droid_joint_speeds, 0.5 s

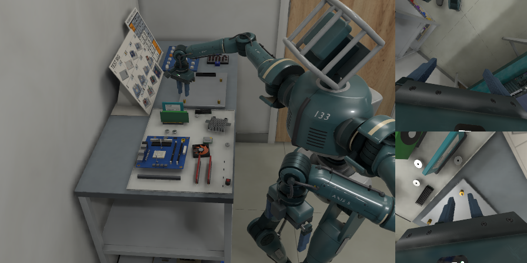R joints 83 108 -96 71 -84 79 -60, 197 -724 928, -1 0 -100, 40 -92 0, 31. L joints 106 58 -84 108 104 -106 53, 413 262 1115, 0 0 -100, 0 100 0, 110. Torso joints 411. Base. Camera 880 701 1916, -37 -70 -62, -87 49 -4

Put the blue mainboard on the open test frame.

[0.03, -0.08, 0.17, 0.47, -0.09, 0.11, 0.30, 0.44, 0.00, 0.00, 0.00, 0.00, 0.00, 0.00, 0.00, 0.00, -0.001, 0.000, 0.000, 0.000]
